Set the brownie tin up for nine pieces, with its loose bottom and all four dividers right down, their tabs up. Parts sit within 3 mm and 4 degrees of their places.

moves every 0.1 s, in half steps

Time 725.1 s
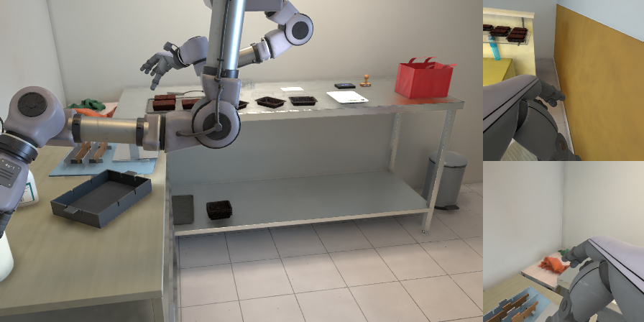C524 R423570588434575498462469587096t515488623i526605624m505606625r484606622l460602603e543530578 L386583385437577488473493596096t515512623i526395624m505394625r484394622l460398603e486559440

hold
B498499502
B492496507
B484492515
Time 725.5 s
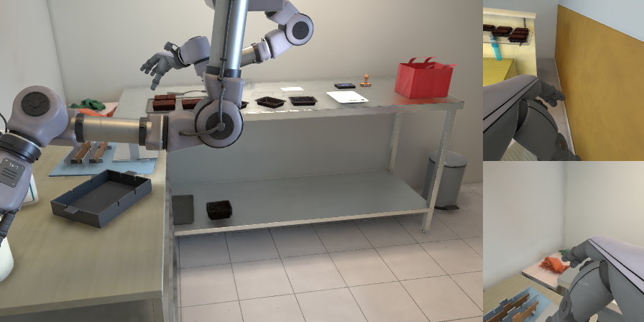C524 R423570588434575497461469587096t515488623i526605624m505606625r484606622l460602603e543530579 L389583385437577487472493596096t515512623i526395624m505394625r484394622l460398603e488559441

B476487524
B468483532
B461479538
B454475544
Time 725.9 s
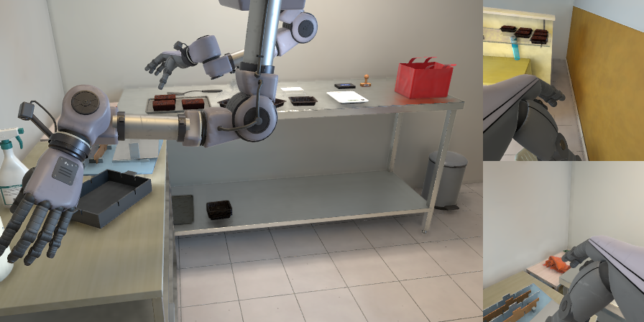C524 R428571591435575491453469583096t515488623i526605624m505606625r484606622l460602603e548530590 L414583385439577481463493593096t515512623i526395624m505394625r484394622l460398603e504559449

B448471549
B445469554
B442467557
B438465561
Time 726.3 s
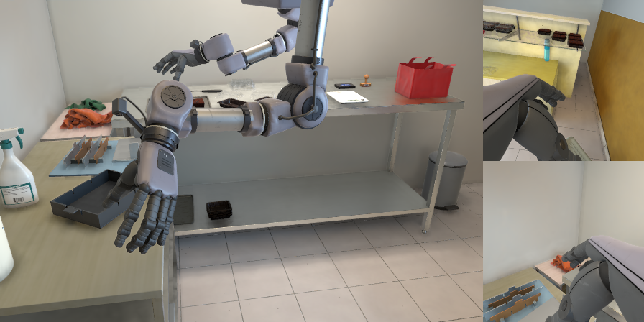C524 R437571596437575481441469574096t515488623i526605624m505606625r484606622l460602603e555530614 L455583390442577472449493586096t515512623i526395624m505394625r484394622l460398603e533559467

B436464562
B436463563
B436463563
B438464561
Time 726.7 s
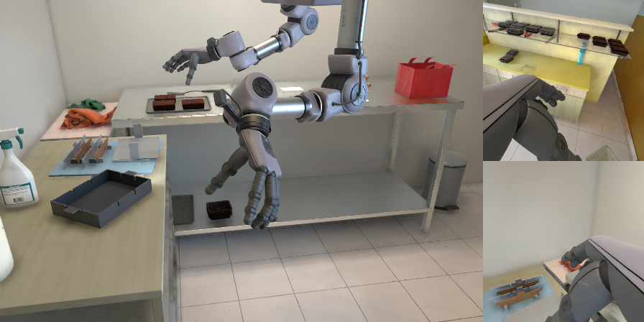C524 R445570604441575470428469563096t515488623i526605624m505606625r484606622l460602603e558530642 L500583405448577462434493575096t515512623i526395624m505394625r484394622l460398603e563559494

B440466559
B445468555
B448471551
B452473547
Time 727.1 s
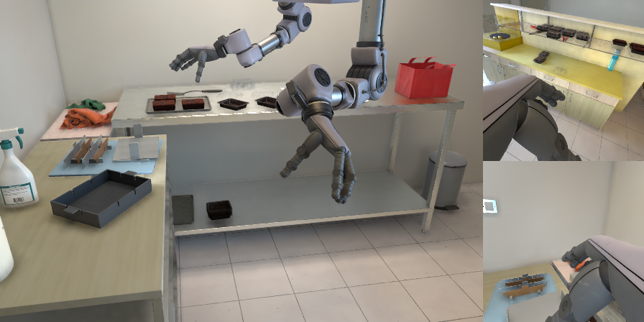C524 R450570611446575462420469552096t515488623i526605624m505606625r484606622l460602603e556530668 L533583421454577455424493565096t515512623i526395624m505394625r484394622l460398603e585559523

B459478540
B466482534
B474486525
B481490518
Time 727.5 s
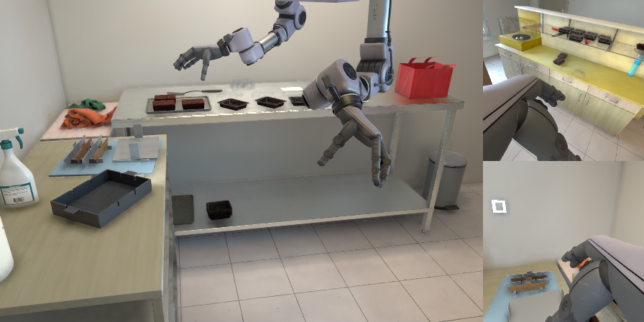C524 R454571617450575457415469543096t515488623i526605624m505606625r484606622l460602603e553530684 L556583437459577450418493557096t515512623i526395624m505394625r484394622l460398603e597559542

B490495510
hold
hold
hold
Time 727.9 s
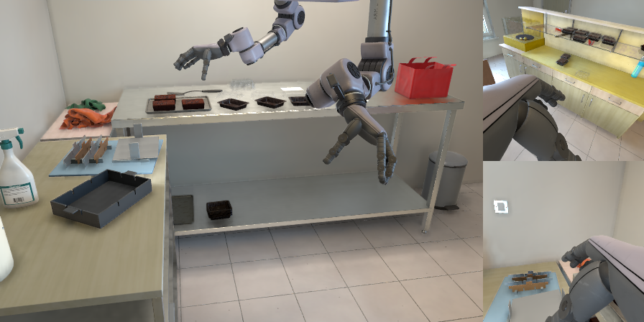C524 R454570617451575456415469542096t515488623i526605624m505606625r484606622l460602603e553530686 L558583438460577450417493556096t515512623i526395624m505394625r484394622l460398603e598559545

hold
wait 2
R500506500e500506500 L500506500e500506500
R500518500e500518500 L500518500e500518500
R500532500e500532500 L500532500e500534500
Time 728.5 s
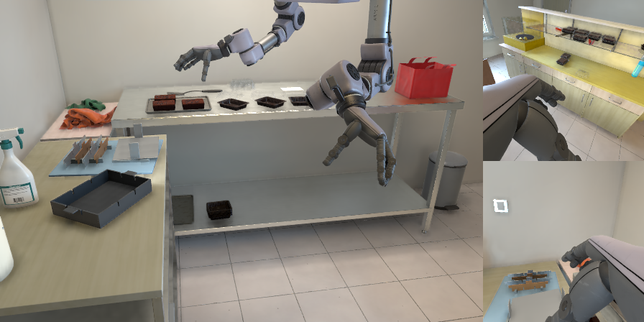C524 R454572617451575456415469542096t515488623i526605624m505606625r484606622l460602603e553531686 L558585438460577450417493556096t515512623i526395624m505394625r484394622l460398603e598560545

R500544500e500542500 L500544500e500542500
R500554500e497546501 L500554500e501546503
R500552500e497546501 L500554500e501544503
R500546500e497544501 L500548500e500544500
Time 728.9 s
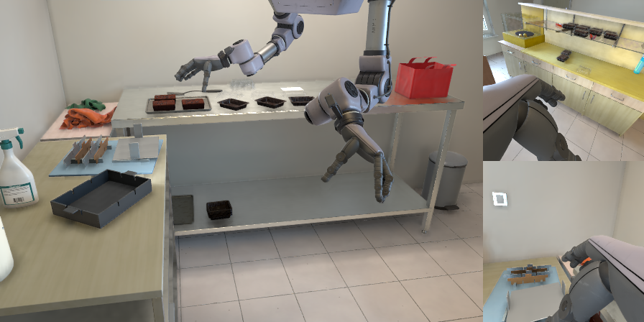C524 R454582617451575456415469542096t515488623i526605624m505606625r484606622l460602603e552540686 L558596438460577450417493556096t515512623i526395624m505394625r484394622l460398603e598569545

R500544500e500544500 L500542500e500544500
R500544500e500544500 L500542500e500544500
R500542500e500544500 L500542500e500544500
R500544500e500544500 L500544500e500544500
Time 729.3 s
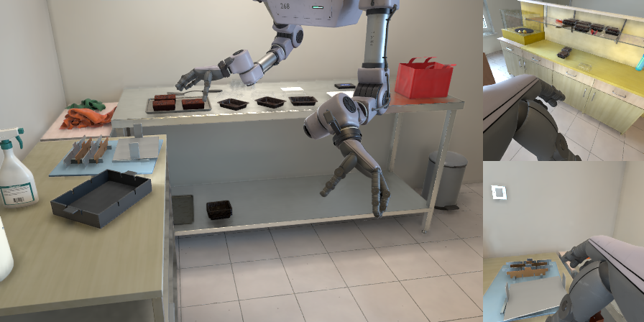C524 R454591617451575456415469542096t515488623i526605624m505606625r484606622l460602603e552549686 L558604438460577450417493556096t515512623i526395624m505394625r484394622l460398603e598578545

R500546500e500544500 L500544500e500544500
R500542500e500542500 L500542500e500542500
R500542500e500542500 L500542500e500542500
R500540500e500542500 L500540500e500542500
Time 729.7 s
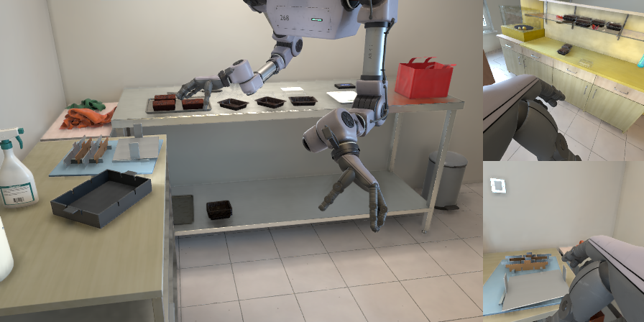C524 R454600617451575456415469542096t515488623i526605624m505606625r484606622l460602603e552558686 L558613438460577450417493556096t515512623i526395624m505394625r484394622l460398603e598587546

R500536500e502542501 L500534500e501542498
R500522500e504534500 L500522500e499536497
hold
hold
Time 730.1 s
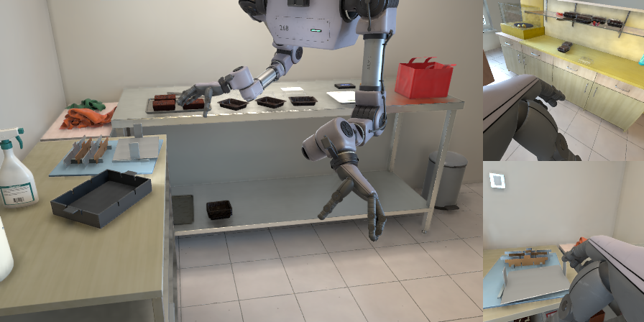C524 R454605617451575456415469542096t515488623i526605624m505606625r484606622l460602603e553565686 L558618438460577450417493556096t515512623i526395624m505394625r484394622l460398603e598594545

hold
hold
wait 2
Rr500497501
Rr502477499l503488505
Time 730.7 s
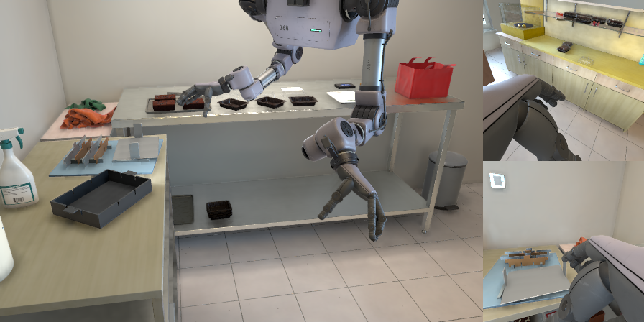C524 R454605617451575456415469542096t515488623i526605624m505606625r484606622l460602603e553565686 L558618438460577450417493556096t515512623i526395624m505394625r484394622l460398603e598594545

Rr505443480l509458503
Rr504441455l512439479
Rr502464450l509454455
Rr500490469l503481457
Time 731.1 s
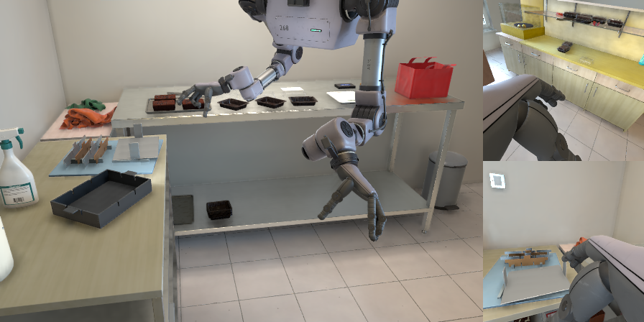C524 R454605617451575456415469542096t515488623i526605624m505606625r489540580l473539583e553565686 L558618438460577450417493556096t515512623i526395624m505394625r484394622l460398603e598594545

Rr500499490
Rr500500495l500500493
R498500499500498500500t500502501i500498501m500498500r500501496
R491502491503494499500t500506501i499495501m500494500
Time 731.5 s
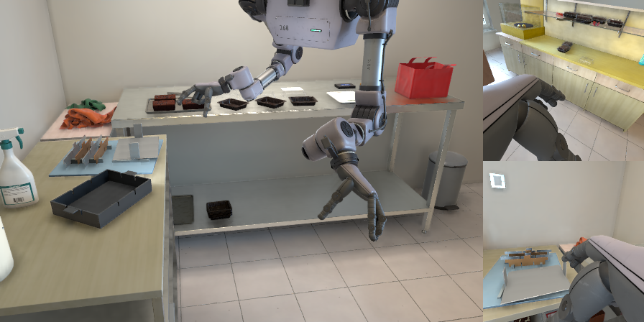C524 R454605617451575456415469542096t515488623i526605625m505606625r489540567l473537560e552565687 L558618438460577450417493556096t515512623i526395624m505394625r484394622l460398603e598594545

R482506483505488498500t500508501i499492501m500491500
R469510472508480497500t500510501i499490500m500490500
R461512466508474497500t500510500i499490500m500490500
R453512458511468496500t500511500i499490500m500489500
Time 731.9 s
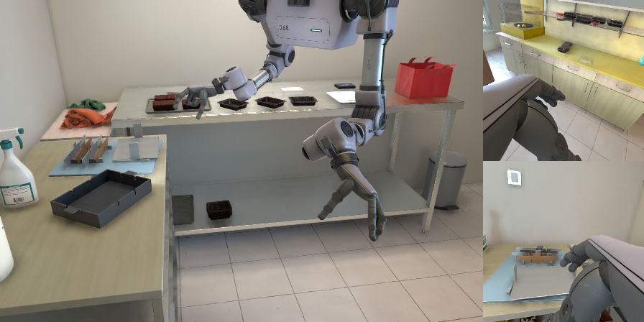C524 R449607612458578454409469529078t515500625i525592626m505594625r489540566l473537560e543568688 L558618438460577450417493556096t515512623i526395624m505394625r484394622l460398603e598594545

R449514452512464497500t500511500i499490500m500489500
R448514451512464497500t500511500i499490500m500489500
R446514455512464497500t500511500i499490500m500489500
R448512456514464498500t500510500i499490500m500489500
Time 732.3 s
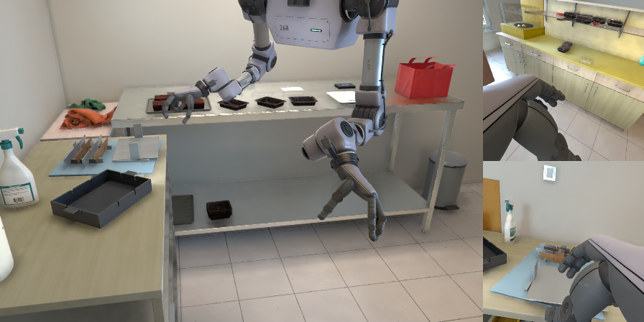C524 R438611602473583451405470502050t515514625i523579626m505580625r489540566l473537560e523573690 L558618438460577450417493556096t515512623i526395624m505394625r484394622l460398603e598594545

R449512459514464498500t500510500i499489500m500489500
R450510461512464497500t500509500i499489500m500490500
R446508464512464497500t500510500i499494500m500490500
R449508467512464497500t500509500i499494500m500495500
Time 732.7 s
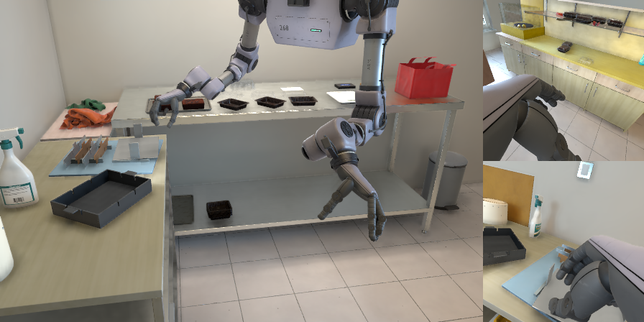C524 R428613594487588454407473475026t515526625i522567626m505566625r489540566l473537560e503573690 L558618438460577450417493556096t515512623i526395624m505394625r484394622l460398603e598594545

R451508468512464499500t500504500i500495500m500496500
R448506474511464501500t500500499i500498500m500499500
R448504480509464500500t500505499i500496499m500495499r500500499l500501499
R450502484509464500500t500502500i500499500m500499500r500500499
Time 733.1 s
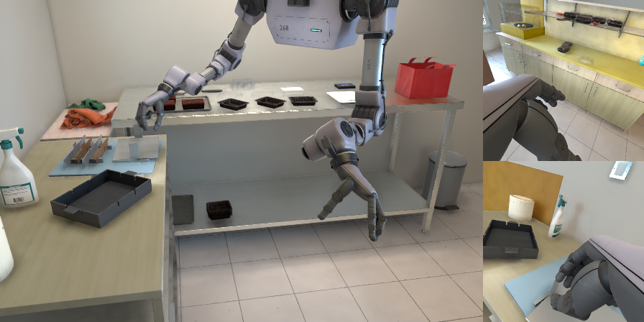C524 R418615588499591459417476450016t515531624i522562626m505562625r489540566l473537560e486570687 L558618438460577450417493556096t515512623i526395624m505394625r484394622l460398603e598594545

R450502488508464502500t500503499i500497499m500498499
R454500494507466503500t500499500i500501500m500501500r500500501
R458500500505468503500
R460500506505470503500
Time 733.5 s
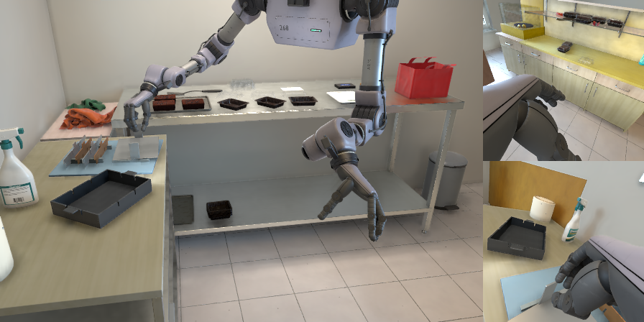C524 R409615587507593465432478430014t515532624i522562625m505561625r489540566l473538559e471563685 L558618438460577450417493556096t515512623i526395624m505394625r484394622l460398603e598594545

R461500508505470504500
R466502515504470506500
R471502520502470505500
R473502525500472504500
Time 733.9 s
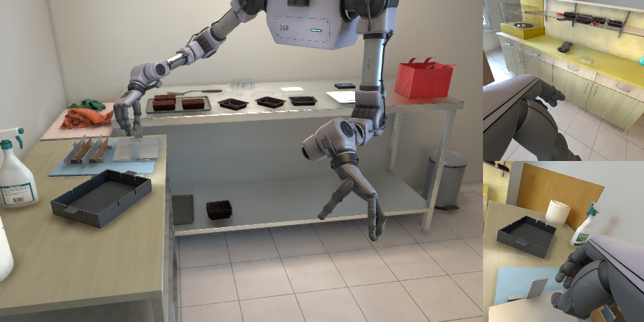C524 R401615590510594469450478417014t515532624i522562625m505561625r489540566l473538559e462556684 L558618438460577450417493556096t515512623i526395624m505394625r484394622l460398603e598594545

R476502528499472506500
R480504535498472508500
R482504538497472507500
R485504546495472506500
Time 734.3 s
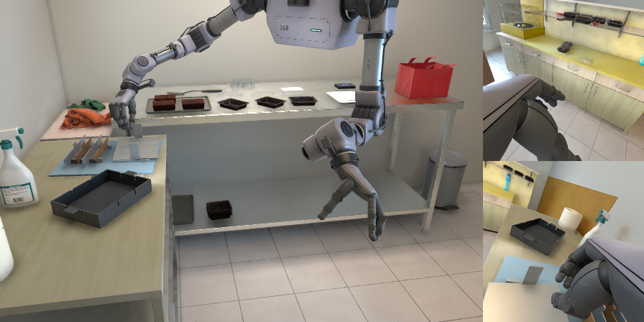C524 R397616597512595470468475409014t515532624i522562625m505561625r489540566l473538559e456550683 L558618438460577450417493556096t515512623i526395624m505394625r484394622l460398603e598594545

R488504550494472508500
R491504558490472511500
R496504566488472512500
R499502574485472513500
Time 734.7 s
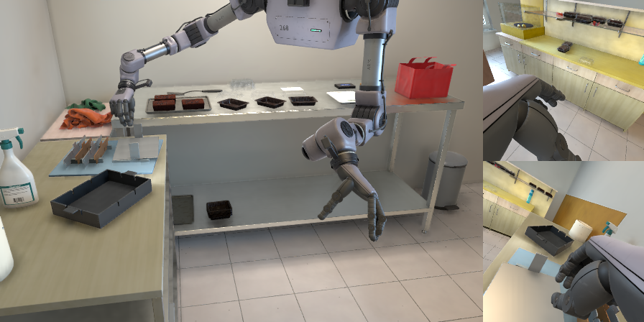C524 R395616607511594467486468406015t515532624i522562625m505561625r489540566l473538559e453546683 L558618438460577450417493556096t515512623i526395624m505394625r484394622l460398603e598594545

R504504581485472513500
R509504581484474515500
R511504576484478515500
R512502561488484512500
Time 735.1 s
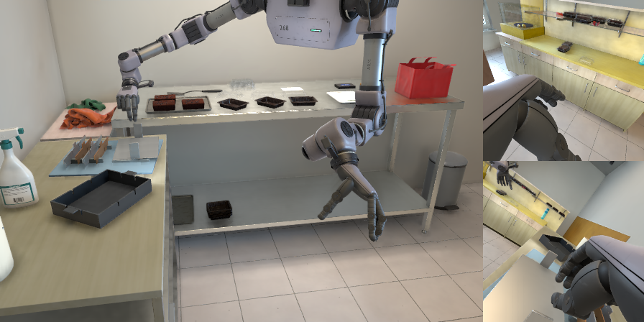C524 R396617625508590457509457410015t515532624i522562625m505561625r489540566l473538559e453543684 L558618438460577450417493556096t515512623i526395624m505394625r484394622l460398603e598594545

R508500539492488507500
R505500518
hold
hold
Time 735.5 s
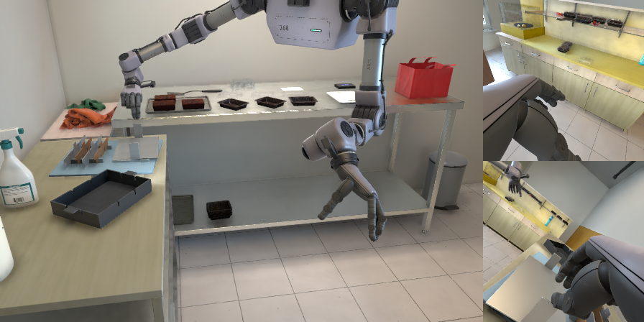C524 R397617630508589454515454413015t515532624i522562625m505561625r489540566l473538559e453543684 L558618438460577450417493556096t515512623i526395624m505394625r484394622l460398603e598594545

hold
R498514499
R498528499
R500538500
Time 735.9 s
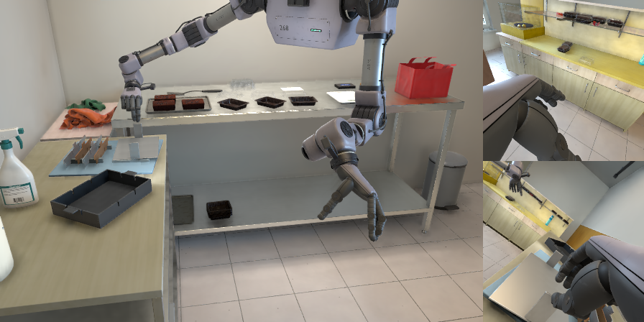C524 R397620630508589454515454413015t515532624i522562625m505561625r489540566l473538559e453546683 L558618438460577450417493556096t515512623i526395624m505394625r484394622l460398603e598594545

R500540500
R500536500
R500528500
R500516500
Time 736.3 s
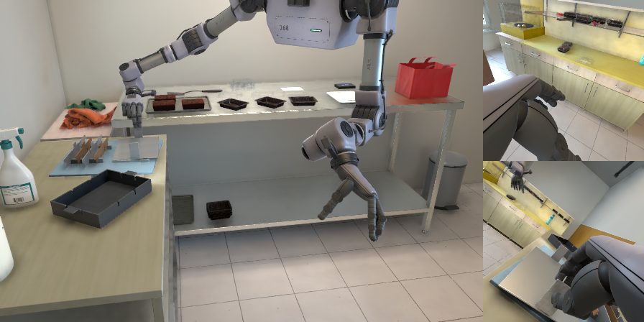C524 R397627630508589454515454413015t515532624i522562625m505561625r489540566l473538559e453553677 L558618438460577450417493556096t515512623i526395624m505394625r484394622l460398603e598594545

hold
hold
Ri500498500m500499500
Rt500504500i500495500m500496500
hold
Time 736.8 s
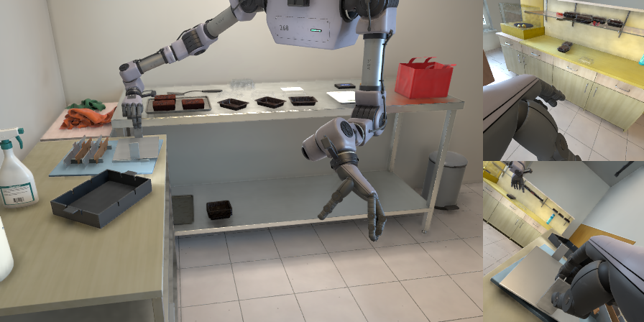C524 R397627630508589454515454413010t515534624i521559625m505559625r489540566l473538559e453553677 L558618438460577450417493556096t515512623i526395624m505394625r484394622l460398603e598594545

Ri500495500m500496500
Rt500503500i500495500m500496500
Rt500503500i499495500m500496500
Rt500503500i500495499m500495500
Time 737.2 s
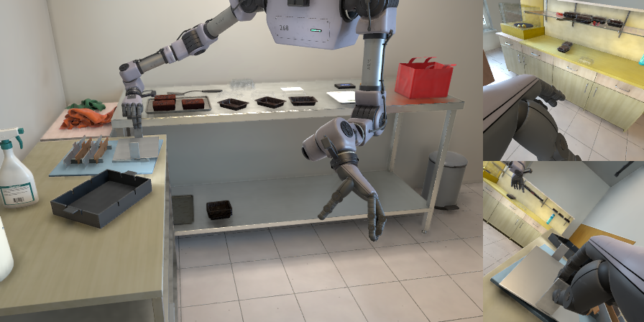C524 R397627630508589454515454413003t515536624i521555626m505555625r489540566l473538559e453553677 L558618438460577450417493556096t515512623i526395624m505394625r484394622l460398603e598594545

Rt500501500i500498499m500499500
Rt501512496i499494497m500496497r500500498l500500499
Rt503523490i499489495m500491494r500500497l500500497
Rt504529485i499485493m500487492r500500497
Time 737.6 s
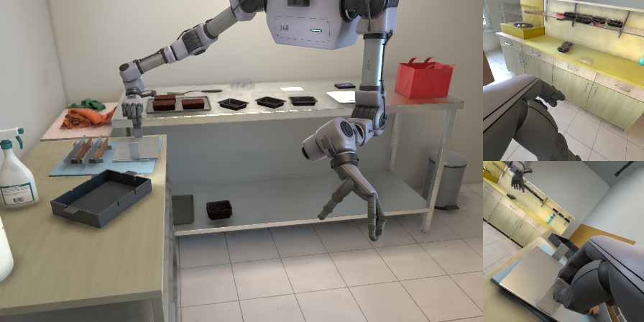C524 R397628630508589455515454412000t515539623i521553625m505553625r489540564l473538557e453553677 L558618438460577450417493556096t515512623i526395624m505394625r484394622l460398603e598594545

Rt504527487i499485493r500500497l500500498
Ri499484493m500487493r500500497l500500498
Rr500500497l500500498
Rr500500497l500500498
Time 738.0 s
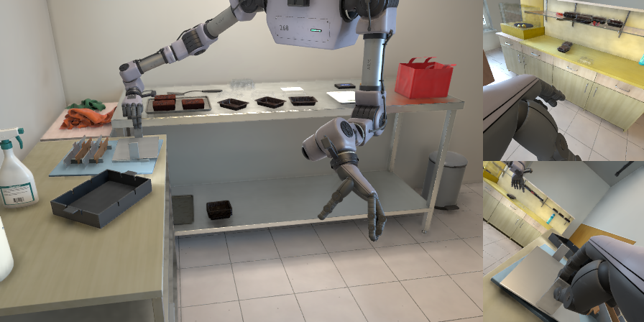C524 R397628630508589455515454412000t515540623i521553625m505553625r489540560l473538555e453553677 L558618438460577450417493556096t515512623i526395624m505394625r484394622l460398603e598594545

R500498500
R500490500r500501497l500501498
R499478502
R499460502
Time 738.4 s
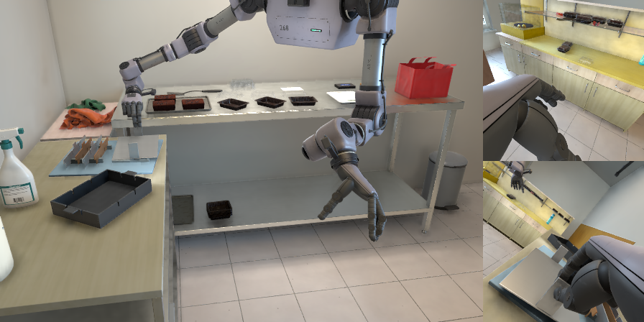C524 R397625630508589455515454412000t515539623i521553625m505553625r488541557l473539553e453551678 L558618438460577450417493556096t515512623i526395624m505394625r484394622l460398603e598594545

R500448496500502500500r500501499l500501498
R505450471498506499500
R509456442496510500500
R515470416496514500500
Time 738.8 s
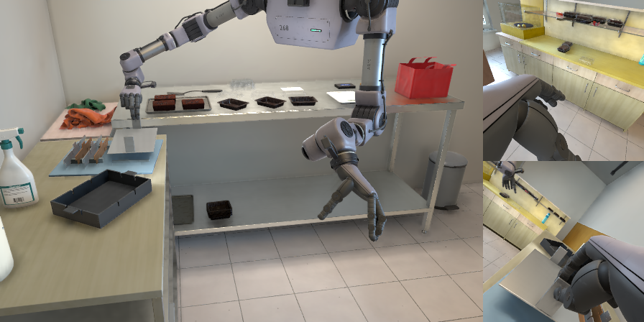C524 R398615622505589454511454412000t515539623i521553625m505553625r488542556l472540551e453541686 L558618438460577450417493556096t515512623i526395624m505394625r484394622l460398603e598594545

R516482404496516500500
R518490396494518499500
R518494394493518501500
R519494392493518501500
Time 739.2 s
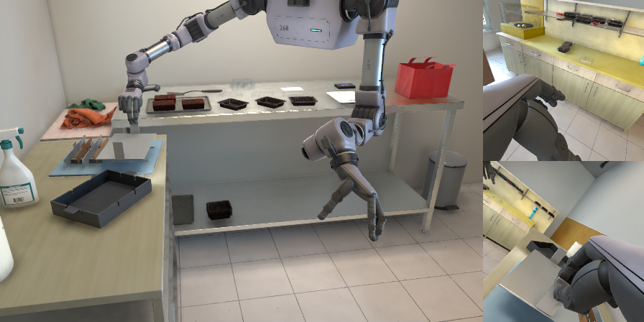C524 R402613601499588452500452412000t515539623i521553625m505553625r488542556l472540551e454541687 L558618438460577450417493556096t515512623i526395624m505394625r484394622l460398603e598594545

R517494393495518502500
R517496393495518502500
R516494389495520502500
R516494389493520501500
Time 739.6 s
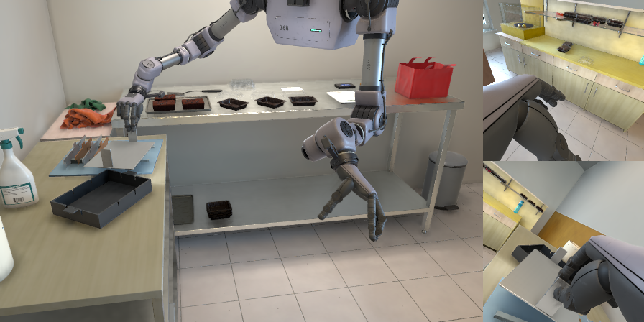C524 R405613579493586450489450414000t515539623i521553625m505553625r488542556l472540551e460557682 L558618438460577450417493556096t515512623i526395624m505394625r484394622l460398603e598594545

R516492390492520503500
R516492389494520504500
R516492389495520502500
R516494389495520502500
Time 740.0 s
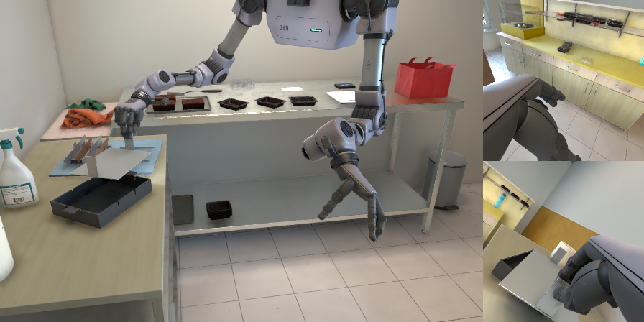C524 R408611559487585448479447418000t515539623i521553625m505553625r488542556l472540551e474580663 L558618438460577450417493556096t515512623i526395624m505394625r484394622l460398603e598594545

R517496393497520503500
R517500402497518503500
R514504414497514501500
R510512432497512501500
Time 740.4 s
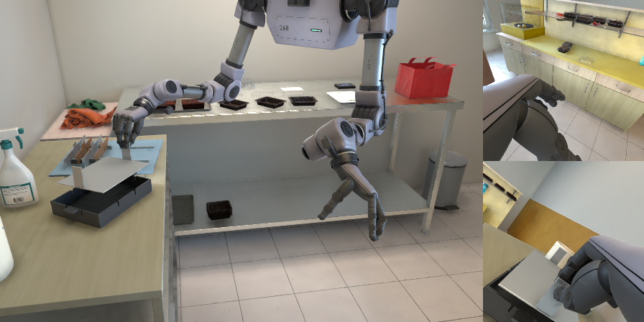C524 R411612538480584449469445422000t515539623i521553625m505553625r488542556l472540551e485591638 L558618438460577450417493556096t515512623i526395624m505394625r484394622l460398603e598594545

R508518449497510501500
R508522468497506501500
R502520486
R499512497
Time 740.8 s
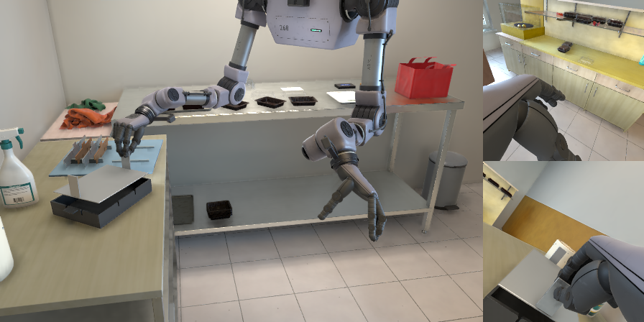C524 R412616532478583449467444424000t515539623i521553625m505553625r488542556l472540551e490592628 L558618438460577450417493556096t515512623i526395624m505394625r484394622l460398603e598594545

hold
hold
hold
R500502500498500504500
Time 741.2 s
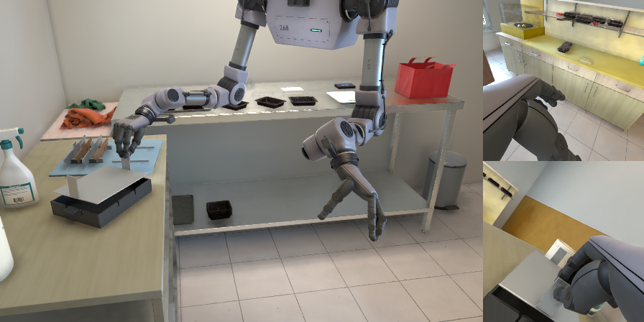C524 R412616532478583449467444424000t515539623i521553625m505553625r488542556l472540551e490592628 L558618438460577450417493556096t515512623i526395624m505394625r484394622l460398603e598594545

R500506500497500507500
R501510498497502507500
R499512497497502507500
R499510497497500507500
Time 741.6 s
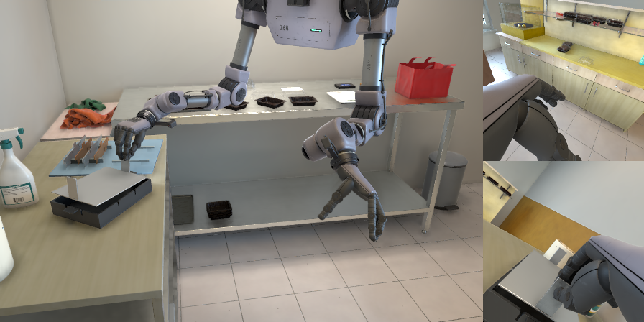C524 R412618531473581448469441425000t515539623i521553625m505553625r488542556l472540551e491592628 L558618438460577450417493556096t515512623i526395624m505394625r484394622l460398603e598594545

R500510500497500505500
R502510501
R504510500497500501500i499483492m500486492r500501499l500501500
R504510500
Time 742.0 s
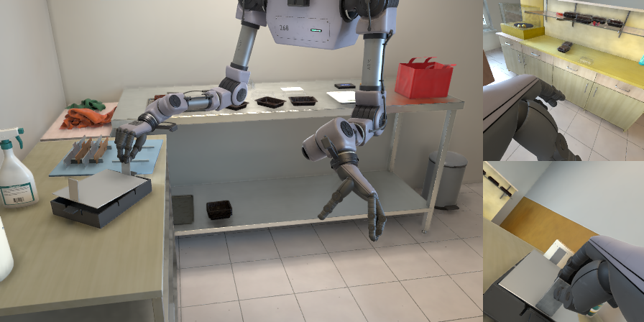C524 R412620531472580447470440425000t515539623i521553625m505553625r488542556l472540551e492593628 L558618438460577450417493556096t515512623i526395624m505394625r484394622l460398603e598594545

R502510501
R499508502498500499500
R496508505496500494500
R496508505
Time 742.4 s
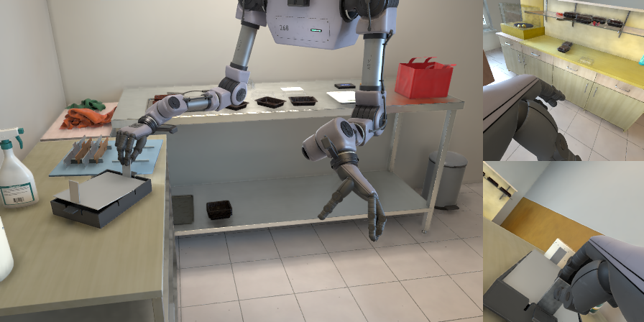C524 R412623532473580446469440426000t515539623i521553625m505553625r488543555l472541551e492592629 L558618438460577450417493556096t515512623i526395624m505394625r484394622l460398603e598594545

R497508503501500494500
R497508497504500495500
R497508497506500496500
R498510495506500496500
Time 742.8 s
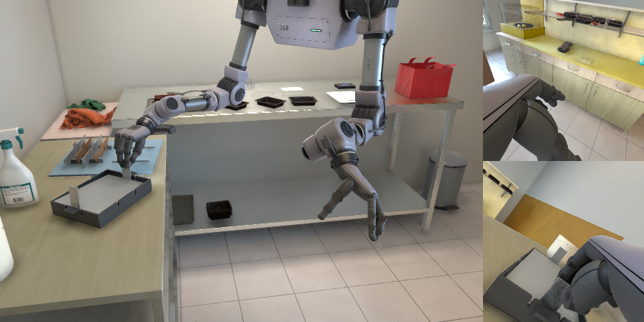C524 R411625532476582448467443425000t515539623i521553625m505553625r488543555l472541551e491592628 L558618438460577450417493556096t515512623i526395624m505394625r484394622l460398603e598594545

R499512497505500498500
R499510497503500499500
R499508497503500499500
R499510497503500499500
